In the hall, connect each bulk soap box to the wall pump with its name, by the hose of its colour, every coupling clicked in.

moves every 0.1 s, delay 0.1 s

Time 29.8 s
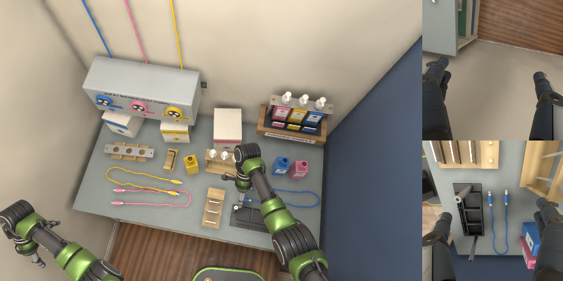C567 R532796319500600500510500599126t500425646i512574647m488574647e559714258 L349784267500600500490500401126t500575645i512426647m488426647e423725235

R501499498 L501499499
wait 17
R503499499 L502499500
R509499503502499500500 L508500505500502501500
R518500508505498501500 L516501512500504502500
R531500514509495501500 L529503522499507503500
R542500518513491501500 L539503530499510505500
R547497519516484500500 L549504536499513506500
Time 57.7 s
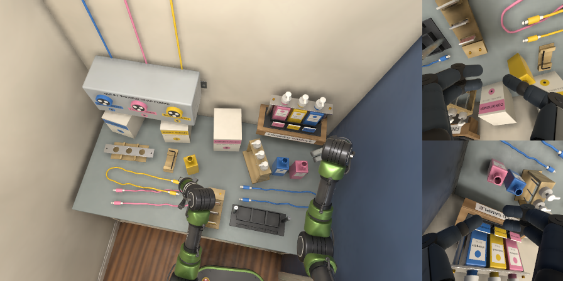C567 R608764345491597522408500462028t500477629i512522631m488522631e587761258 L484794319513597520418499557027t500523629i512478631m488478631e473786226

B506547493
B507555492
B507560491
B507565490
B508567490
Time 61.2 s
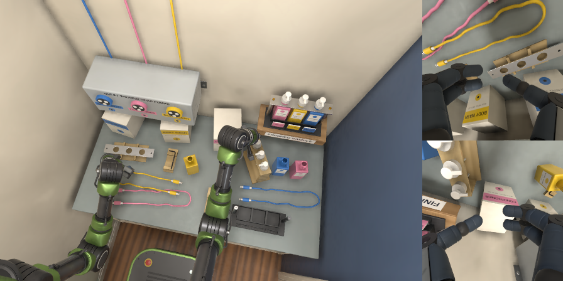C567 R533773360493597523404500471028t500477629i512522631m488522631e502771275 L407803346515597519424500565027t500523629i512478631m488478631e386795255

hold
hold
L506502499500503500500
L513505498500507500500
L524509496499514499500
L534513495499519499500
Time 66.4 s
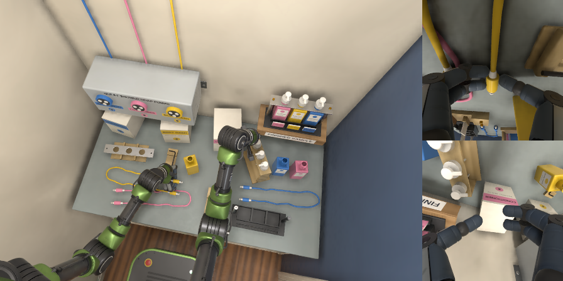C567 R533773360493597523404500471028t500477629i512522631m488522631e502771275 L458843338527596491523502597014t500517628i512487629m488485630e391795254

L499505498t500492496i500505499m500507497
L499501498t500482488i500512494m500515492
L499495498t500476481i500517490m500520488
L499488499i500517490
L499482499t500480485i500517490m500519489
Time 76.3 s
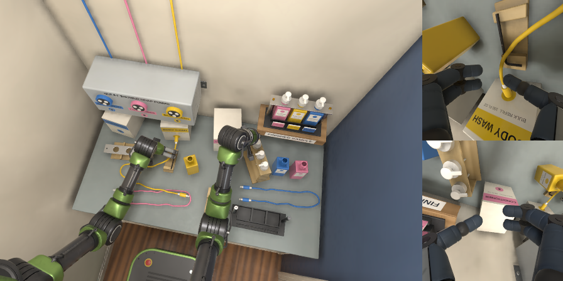C567 R533773360493597523404500471028t500477629i512522631m488522631e502771275 L455823367555583507428543554028t500524630i512478631m488478630e400784278

L510501455507528505500
L510502455507528506500
L512502455507529506500
L512502456507529506500
L513502456507528505500
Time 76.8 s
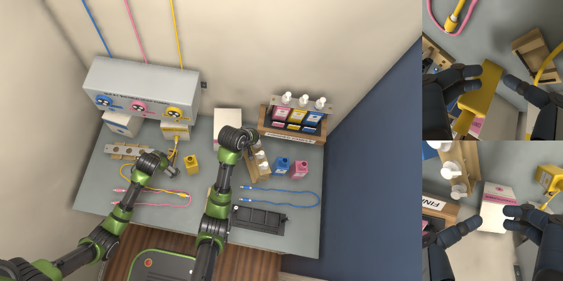C567 R533773360493597523404500471028t500477629i512522631m488522631e502771275 L459824348547588494455530584028t500524630i512478631m488478630e397790265

L513503456508528505500
L512503457508528505500
L511502459509528505500
L509502463510527505500
L507502468511526505500
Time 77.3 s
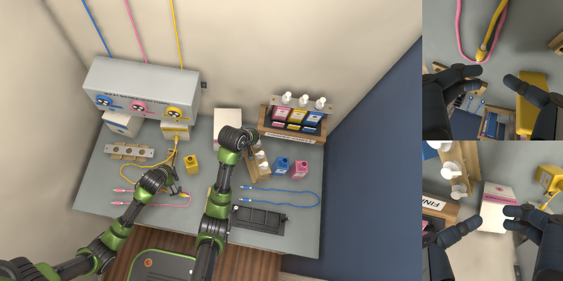C567 R533773360493597523404500471028t500477629i512522631m488522631e502771275 L464826329535593487493516598028t500524630i512478631m488478630e394794254

L505504478510523505500
L503507488508519504500
L501513495505511502500
L500516498
L499513499
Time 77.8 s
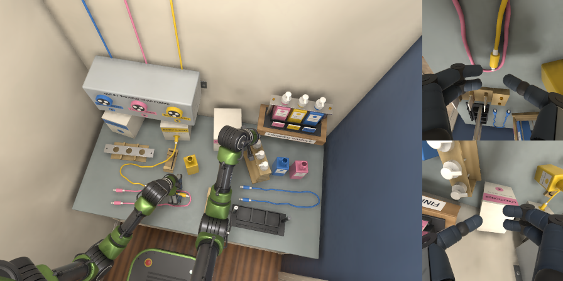C567 R533773360493597523404500471028t500477629i512522631m488522631e502771275 L466829322526596491521504598028t500524630i512478631m488478630e391796248

hold
L499501499500500500500
hold
hold
L500508501500500501500
L501516503501500502500
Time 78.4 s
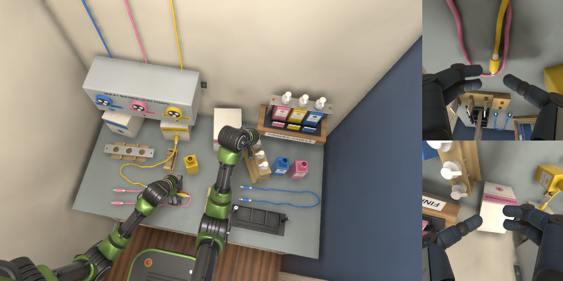C567 R533773360493597523404500471028t500477629i512522631m488522631e502771275 L466832322526596491522504598028t500524630i512478631m488478630e390796247

L502523504501501503500
L502523504501501503500
L501519503501500502500
L500514502500498501500
L500508501500497500500
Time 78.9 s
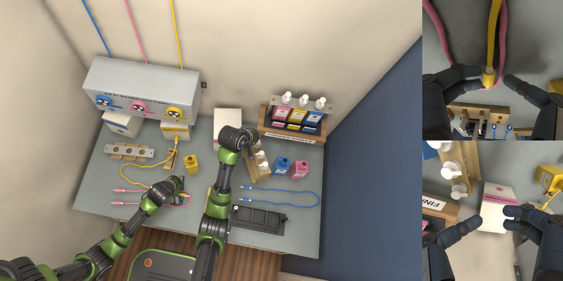C567 R533773360493597523404500471028t500477629i512522631m488522631e502771275 L466841323522597492522504598028t500524630i512478631m488478630e391796248

L500505500500496500500
L500502500
hold
hold
L499502499t500496500i500504500
L499503499t500495500i500505500
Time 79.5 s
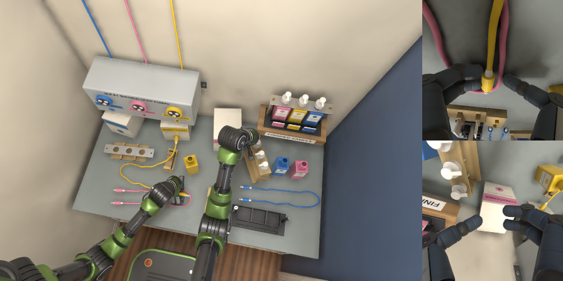C567 R533773360493597523404500471028t500477629i512522631m488522631e502771275 L467843324522597493518503598028t500523629i512478631m488478630e392796248

L499504499i500505500
L499505499t500496500i500505500
Lt500496500
L499505498t500496501i500504501
Lt500496501i500504501
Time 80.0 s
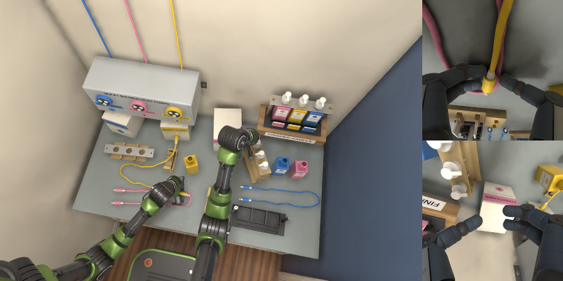C567 R533773360493597523404500471028t500477629i512522631m488522631e502771275 L467843324523597493518503598019t500517629i512484630m488478630e392796248

Lt500496501i500504501
Lt500496501i500504501
Lt500498501i500499501
Lt500491495i500507497m500508497
Lt500482486i500514492m500516492
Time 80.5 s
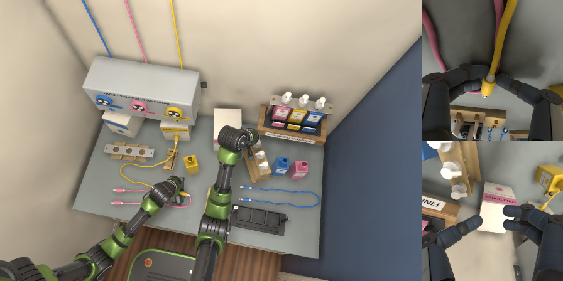C567 R533773360493597523404500471028t500477629i512522631m488522631e502771275 L467843324523597493518503598013t500513629i512487630m488478630e392796248

L498500498t500477479i500520488m500522488
L498493498t500478481m500520490
L499486499t500481484i500518490
L500481499t500486491i500515493m500511496
L500477499t500488493i500513494m500507497
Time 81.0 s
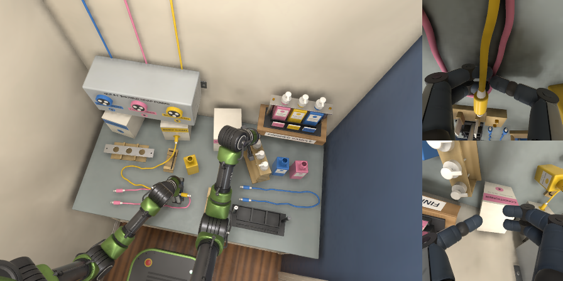C567 R533773360493597523404500471028t500477629i512522631m488522631e502771275 L466842324522597492518504598000t500505623i512491627m488490626e392796248

L500475499t500491495i500511496m500504498
L499476499t500493497i500509497m500503499
L499480499
L499487500t500492496i500509496
Lt500491495i500510495m500505497
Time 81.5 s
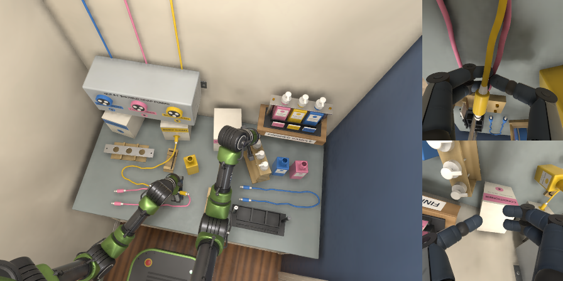C567 R533773360493597523404500471028t500477629i512522631m488522631e502771275 L466831324522597492518503598000t500505626i512492630m488489628e393795249

hold
hold
hold
L499502499
L499504499t500498497i500505497m500502499
L499504499t500509501i500495499m500495501
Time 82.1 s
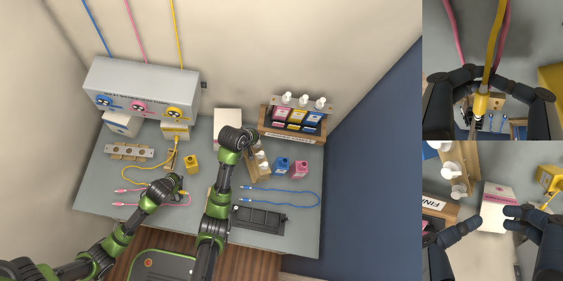C567 R533773360493597523404500471028t500477629i512522631m488522631e502771275 L467831324522597492518504598000t500505627i512492630m488489629e393795249

Lt500517503i500487501m500490502
Lt500518503i500485501m500489502
Lt500512502i500490501
hold
Lt500501500
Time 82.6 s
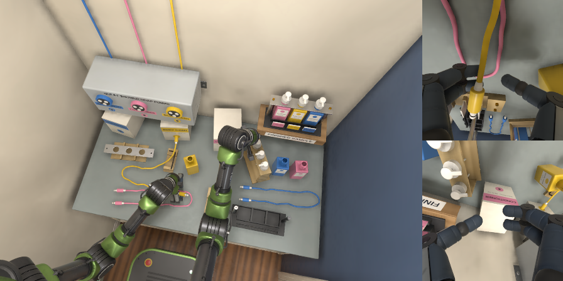C567 R533773360493597523404500471028t500477629i512522631m488522631e502771275 L466832324522597492518504598027t500523629i512479630m488479630e393795249

hold
hold
L496501497499500498500
L490503494498501496500
L481498493496502492500
L475489493495503487500
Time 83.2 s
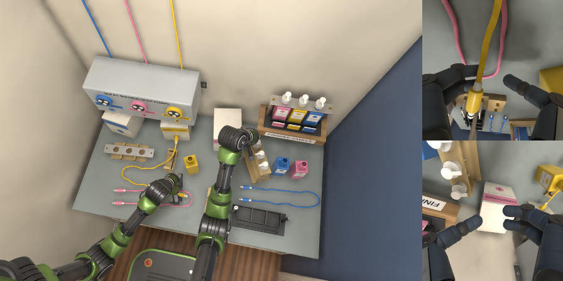C567 R533773360493597523404500471028t500477629i512522631m488522631e502771275 L465833323525596491519505598028t500523629i512478630m488478631e390796247

L478479495495504483500
L488472497496504480500
L500469499497505479500
L509471498497505480500
L512475498498505483500
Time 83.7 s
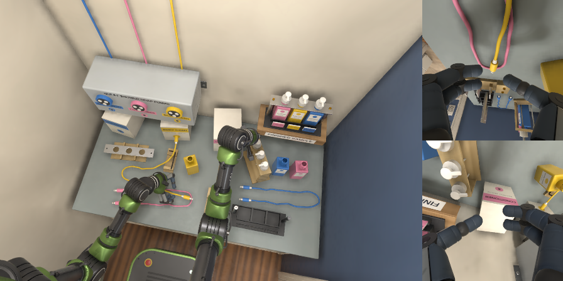C567 R532773360493597523404500471028t500477629i512522631m488522631e502771275 L459824321546587483525506597028t500523629i512478630m488478631e384797243

L511481497498504486500
L506487498499503491500
hold
hold
hold
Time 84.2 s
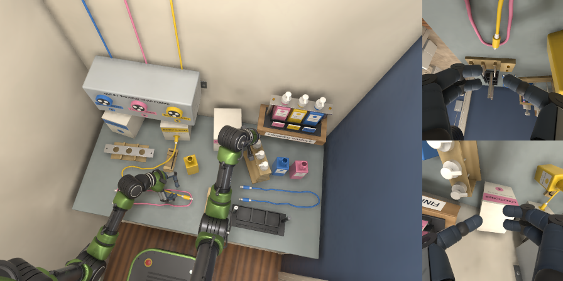C567 R533773360493597523404500471028t500477629i512522631m488522631e502771275 L463816321561576477532503595028t500523629i512478630m488478631e384797244

hold
hold
L500500499
L500501499
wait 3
L501503498501500503500
L504506498502500506500
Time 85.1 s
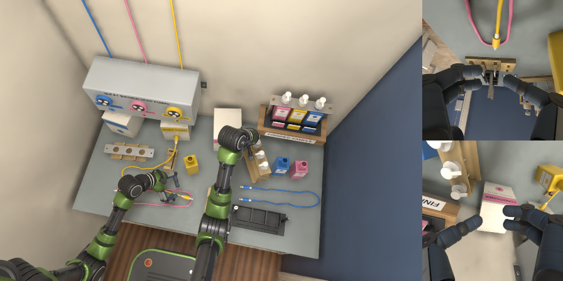C567 R533773360493597523404500471028t500477629i512522631m488522631e502771275 L464816321560576477532503595028t500523629i512478630m488478631e384797244

L507511497503500510500
L509516497504499514500
L511520496504499517500
L512521496505499518500
L512520496506500518500
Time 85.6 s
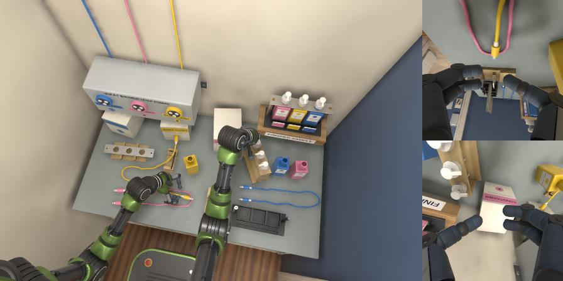C567 R533773360493597523404500471028t500477629i512522631m488522631e502771275 L467823320545587482530504595028t500523629i512478630m488478631e388797246

L510519496506500517500
L508516496505499515500
L506511497504499511500
L503506498
hold
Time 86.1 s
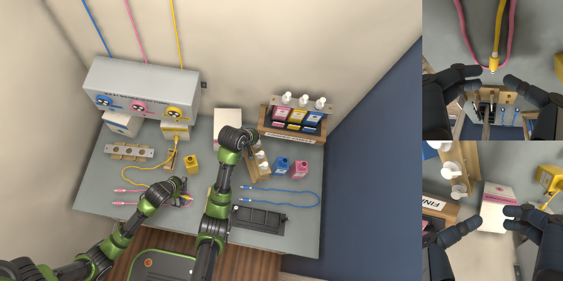C567 R533773360493597523404500471028t500477629i512522631m488522631e502771275 L470831319525596489529503596028t500523629i512478630m488478631e392796248

hold
hold
hold
L500508498
L500517497499501499500
L500525496
